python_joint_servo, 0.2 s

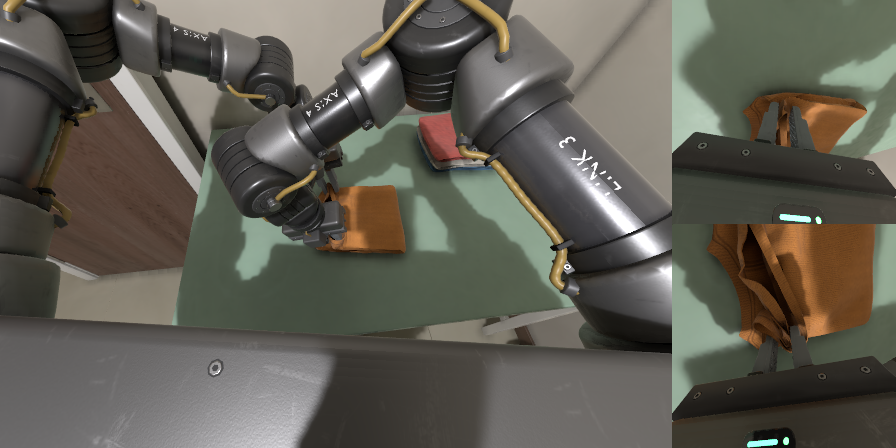R joints 106 -24 -111 102 -82 10 28, 378 27 38, 17 -32 -93, 5 -94 33, 19. L joints 104 13 -121 96 -42 18 -2, 517 38 39, -9 -33 -94, 5 -95 32, 17. Torso joints 629. Base. Camera 118 4 529, 51 3 -86, 5 -100 0
right.servo_j([1.842, -0.411, -1.941, 1.787, -1.424, 0.177, 0.484])
right.gripper.move(0.019)
left.servo_j([1.820, 0.234, -2.114, 1.675, -0.735, 0.319, -0.029])
left.gripper.move(0.017)
torso.move(0.629)
base.move(0.000, 0.000, 0.000)

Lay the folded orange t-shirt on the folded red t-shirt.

right.servo_j([1.842, -0.411, -1.941, 1.788, -1.424, 0.177, 0.485])
